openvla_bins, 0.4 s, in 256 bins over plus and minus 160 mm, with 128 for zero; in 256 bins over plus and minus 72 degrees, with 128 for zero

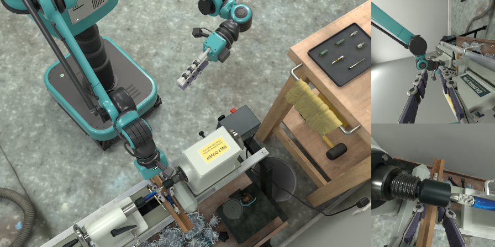R -64 216 1166, 26 74 62, -81 51 -28, 20. L -3 -123 1096, -66 75 -8, 9 18 98, 30. Camera 1198, 5 -40 -91

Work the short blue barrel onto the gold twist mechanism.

123 113 113 128 128 128 44 128 128 128 128 128 128 67
